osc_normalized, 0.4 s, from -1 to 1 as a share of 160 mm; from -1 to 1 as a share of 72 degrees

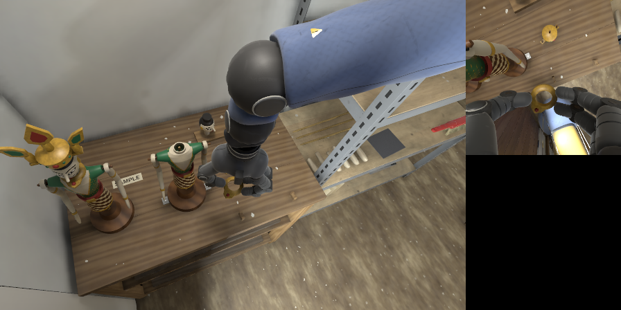R 736 -156 204, 1 1 -100, -51 -86 -1, 37, tips 0 -31 159, 15 29 160, -15 29 160. Base. Camera 531 5 801, 41 -29 -87, -44 -89 9

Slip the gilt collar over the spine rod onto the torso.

[0.080, 0.357, 0.419, 0.003, -0.006, 0.342, 0.70, 0.000, 0.000, 0.000, 0.000, 0.000, 0.000, 0.000, 0.000, 0.000, 0.000, 0.000, 0.000]
